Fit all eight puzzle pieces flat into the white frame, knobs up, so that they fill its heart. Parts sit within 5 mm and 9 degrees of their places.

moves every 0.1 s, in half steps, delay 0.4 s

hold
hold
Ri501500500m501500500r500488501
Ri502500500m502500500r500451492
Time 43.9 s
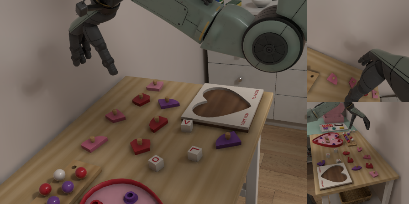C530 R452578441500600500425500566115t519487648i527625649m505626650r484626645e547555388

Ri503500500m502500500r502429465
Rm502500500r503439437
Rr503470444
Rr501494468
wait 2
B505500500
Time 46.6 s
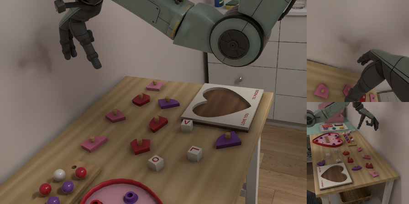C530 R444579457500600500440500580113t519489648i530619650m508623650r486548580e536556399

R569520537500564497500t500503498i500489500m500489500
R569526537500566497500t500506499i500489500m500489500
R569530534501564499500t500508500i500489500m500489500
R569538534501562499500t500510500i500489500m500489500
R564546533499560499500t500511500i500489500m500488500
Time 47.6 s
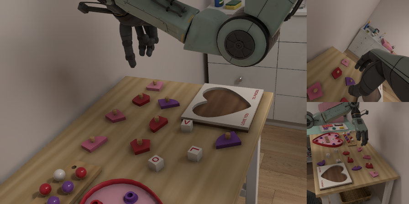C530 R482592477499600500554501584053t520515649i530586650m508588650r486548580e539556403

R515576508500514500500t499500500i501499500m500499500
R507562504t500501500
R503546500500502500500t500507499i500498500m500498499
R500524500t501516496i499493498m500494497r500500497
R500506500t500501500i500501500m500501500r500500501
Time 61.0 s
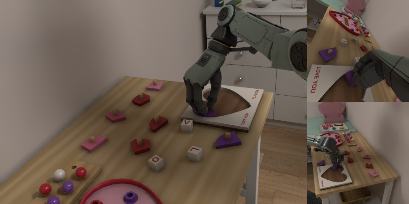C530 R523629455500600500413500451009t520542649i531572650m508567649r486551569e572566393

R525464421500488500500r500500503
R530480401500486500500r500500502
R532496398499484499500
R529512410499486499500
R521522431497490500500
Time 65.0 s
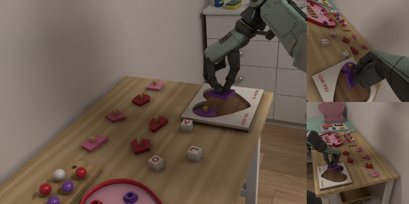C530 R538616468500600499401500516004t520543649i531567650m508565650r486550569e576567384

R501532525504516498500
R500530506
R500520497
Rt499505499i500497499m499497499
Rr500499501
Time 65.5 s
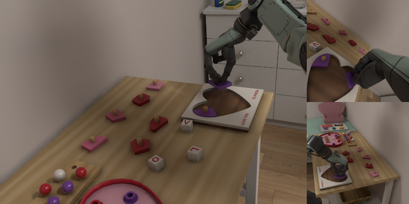C530 R539622485500600499412500547003t520543648i531567650m508565650r486552568e576566390

Rm500497498
R500500500500498500500t499506498i499498499
R500500500500490500500
R500500503500482500500
R502500504500480500500
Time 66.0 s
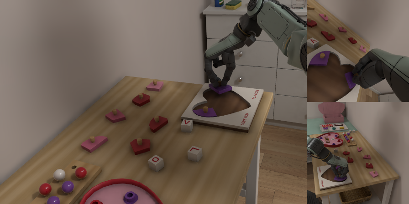C530 R539624485500600500412500547004t520543649i531566650m508565650r486551569e576566390

R502500504500480500500
R500504500
R500508500
R500510497
R500510500
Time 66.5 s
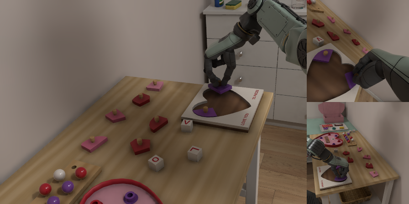C530 R540624486500600501406500533004t520543648i531567650m508565650r486551569e576566394

R500510500
R502508504
R502506504
R502504504
R500504500
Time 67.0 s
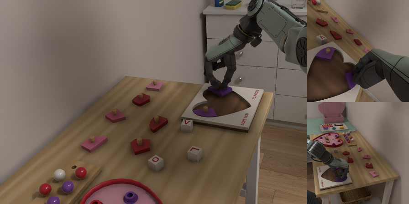C530 R540627486500600500405500532004t520543648i531567650m508565650r486551569e576566395

hold
R500502500
hold
hold
Rt499504499i500499500r500500501
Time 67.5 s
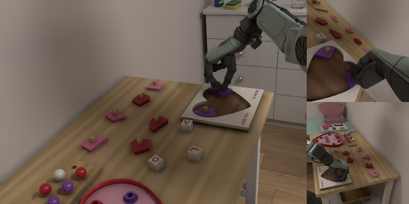C530 R540628486500600501405500532004t520543648i531567650m508565650r486551569e576566396

R500502500t500501500m500499500r500500501
Rt500499500i500501500m500501500r500500499
Rr500500499
Rt500499500i500501500m500502500
Rt500499500i500501500
Rt500497500i500504500m500504500
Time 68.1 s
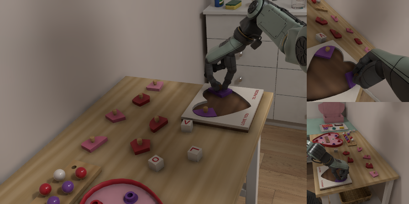C530 R540629486500600501405500532005t520542649i531567650m508565650r486551570e576566396

R500496500t500493500i500510500m500510500r500499504
R497474500t500490500i500511500m500513500r500499506
R487454497t500491500i500510500m500512500r500499506
R451454492t500495500r500499506
R413466484497504500500t500499500r500499505
R390482480499506499500r500499504
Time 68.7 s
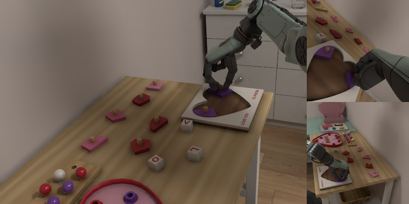C530 R540626486500600500405500532022t520535649i531576650m508575650r486550572e576566395

R381494480500506500500
R380498479500506503500
R381498477
R381500477501504501500
R380500479501506501500
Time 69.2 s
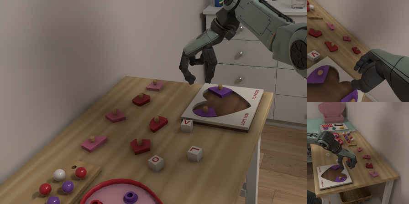C530 R516619482501600500407501536032t520531649i531582650m508582650r486549579e572566394

R380500479500506503500
R380502479500506503500
R385502478500506503500
R390502480500506503500
R405510483501504501500
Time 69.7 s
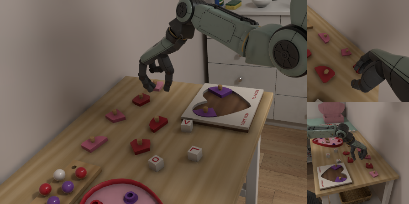C530 R483618476501600500408501540032t520531649i531582650m508582650r486549579e562564398

R424520486501502501500
R453528493
R477532499500502503500
R493522499
hold
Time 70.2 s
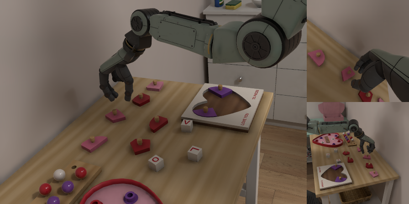C530 R455621470501600500410501544032t520531649i531582650m508582650r486549579e547559404

hold
R501510501t500502500i500498500m500499500
R501522501t500505500i500494500m500495500
R500524500t500505500
R500520500t500505500i500494500m500495500
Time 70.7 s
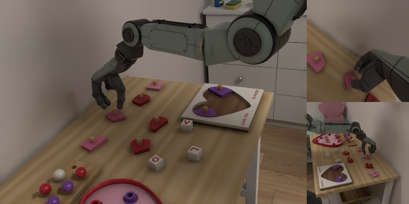C530 R452625470500600500411500545032t520531649i531582650m508582650r486549579e545558405

R501512499t500504500i500494500m500495500
R501506499t500504500i500494500m500495500
R500502500t500504500i500494500m500495500
Rt500505500i500494500m500495500
Rt500505500i500494500m500495500
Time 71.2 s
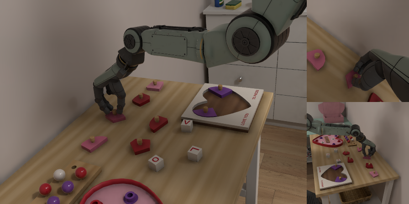C530 R452631470500600500411500545019t520537649i531574650m508576650r486549579e545558405

Rt500505500i500494500m500495500
Rt499500500i500498500m500495500
Rt500502499i499497499m500499500
Rt500506498i499496498m500499499
Rt501509497m499499498r500500497
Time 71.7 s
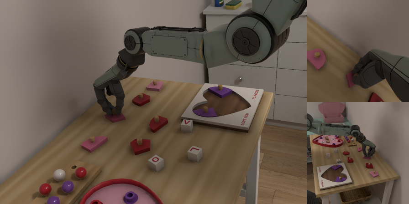C530 R452631470500600500411500545006t520542649i531566651m508568650r486549579e545558405

R500496500t501508498m499498499
R503476500r500500496
R510454501i499496499m500497499r500500497
R541442502500502500500m500496498r500500497
R575442503500504500500t501506498r500500497
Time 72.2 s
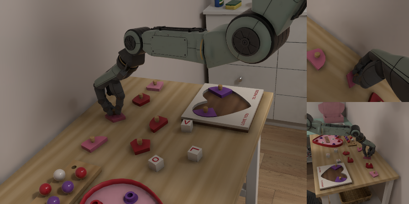C530 R452631470500600500411500545003t519544648i531565650m508568650r486549577e545558405

R602460503499506499500t501507498i499496498r500501497
R616480504499506499500t501508498m500496498r500501497
R621494506499506499500r500501497
R622500504499506499500r500501497
R622502504500506497500
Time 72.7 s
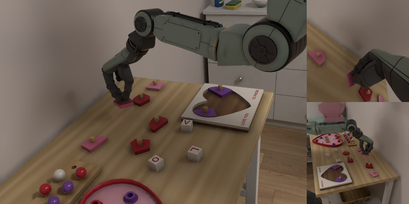C530 R467617471499600500412499548003t519544648i531564650m508568650r486549572e556563399

R624504505500506497500
R624502505499506499500r500501499
R624502506499506499500
R622502504500506497500
R622502504500508497500
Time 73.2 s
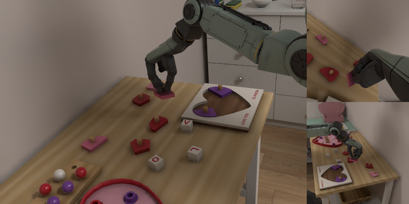C530 R501616472499600500415499553002t520545649i531564650m508568650r486550568e572567386

R615506503500506497500
R604510504500506497500
R584518505
R560528505
R531534501500502497500
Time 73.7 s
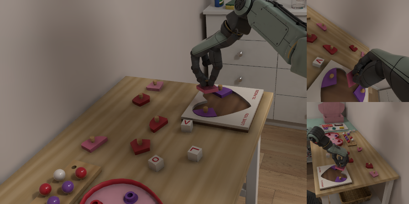C530 R534616473499600500418499558002t520545649i531564650m508568650r486551568e577567375

R510532501t501506498
R500518500t501505498i499497499
R500504500r500500501
R500500500500500500500
Rm500497499
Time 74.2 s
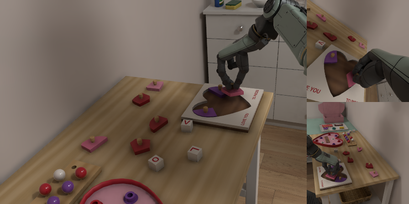C530 R548624474500600500420500560002t520545649i531564650m508568650r486551568e577567374

hold
R501500499500496500500
R501500496500490500500
R501504499
R500510500
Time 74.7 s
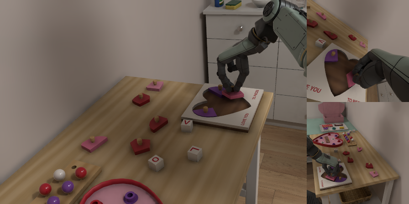C530 R547624474500600500420500560003t520544648i531564650m508568650r486551569e577567374

R500512500
R500510500
R500510500
R501508501
R502506504
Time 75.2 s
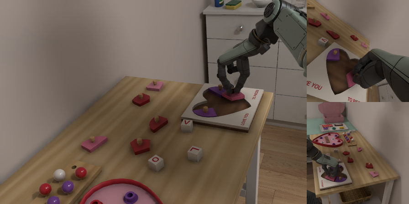C530 R548626473500600500417500556003t520544648i531564650m508568650r486551569e577567374

R502504504
R501504501
hold
hold
Rr500499501
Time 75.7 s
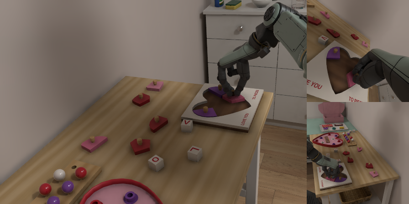C530 R548628474500600500417500556003t520544648i531564650m508568650r486551569e577567375

Rt500502500i499499500m500498499r500500501
R500502500t500499500i500501500m500501500r500501500
Rr500501499
Rm500501500
Rt500499500i500501500m500501500
Rt500498500i500502500m500502500
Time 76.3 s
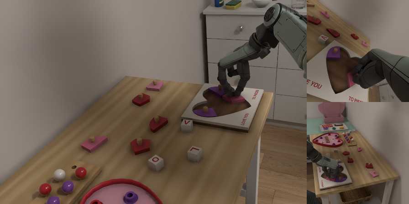C530 R548628474500600500417500556004t519543649i531564650m508567650r486551569e577567375

Rt500494500i500507500m500506500r500499501
R500496500t500491500i500512500m500510500r500498505
R496474499t500489500i500515500m500511500r500499506
R486452495500504500500t500493500r500499507
R457456486500514500500i499505500r500499506
R426470475500522500500r500498505
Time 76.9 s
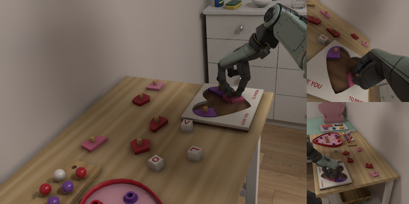C530 R548629474500600500417500556013t519539648i531569650m508572650r486551569e577567375

R416482471500524500500r500499503
R418490472500524500500
R419498474500524503500
R421500475500524503500
R421500475501524501500
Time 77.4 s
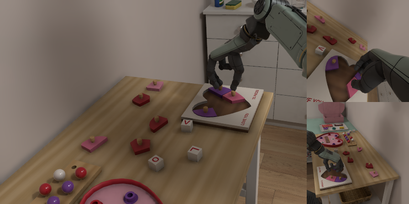C530 R536619470501600500425500566032t519530648i531582650m508582650r486548579e579567369

R421500475501524501500
R420500472499524501500
R418500472499526501500
R416502474500526503500
R419510474500524503500
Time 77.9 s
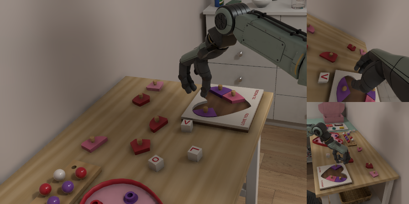C530 R514618463501600501442500581033t519530648i530582650m508582650r486548579e582567370

R426518475499522501500
R448526483499516501500
R473532492499508501500
R491524498
hold
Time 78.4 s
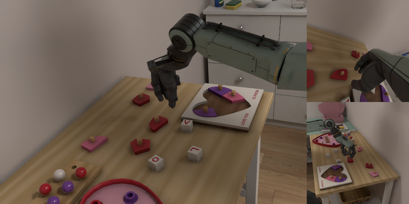C530 R491620455500600501463500593033t519530648i530582650m508582650r486548579e575567379

hold
hold
R501510499t500501500m500499500
R501520499t500504500i500496500m500495500
R501524499
